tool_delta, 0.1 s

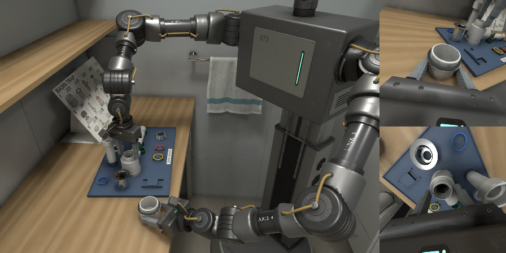R -240 632 805, 0 100 0, -91 0 41, 59. L -132 708 594, -81 32 49, 51 0 86, 65. Base. Camera 729, -1 54 84, 100 2 0

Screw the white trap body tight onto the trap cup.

R500500503500500500500 L500500500500500500490
